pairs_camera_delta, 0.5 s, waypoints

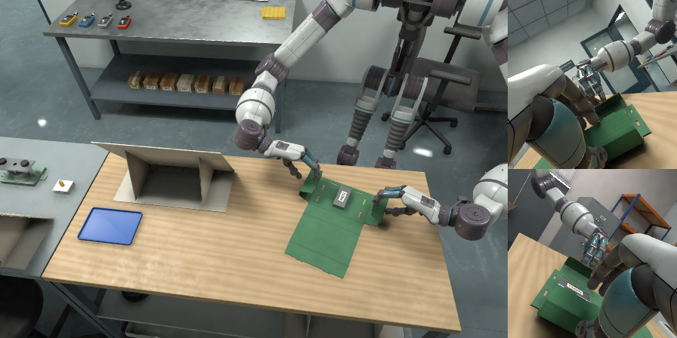R 186 17 1249, 52 72 45, 73 -9 -68, 50, tips 21 23 153, 30 93 155, 6 93 154. L 437 121 1174, -56 27 78, 69 68 26, 36, tips 21 -30 153, 29 -85 154, 6 -88 154. Base. Camera 1042, -3 -65 -76

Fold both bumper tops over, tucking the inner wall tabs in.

R: position x=+0 y=+0 z=+0 grip=-1 thumb thumb_x=+0 thumb_y=+0 thumb_z=+0 index index_x=+0 index_y=+0 index_z=-1 middle middle_x=+0 middle_y=+0 middle_z=+0 | L: position x=-22 y=-13 z=+1 rotation rx=-9.2 ry=+13.2 rz=-11.1 grip=-4 thumb thumb_x=+0 thumb_y=+0 thumb_z=+0 index index_x=+1 index_y=+0 index_z=+0 middle middle_x=+0 middle_y=+2 middle_z=+0 | base forward=+0 left=+0 turn_left=+0.0
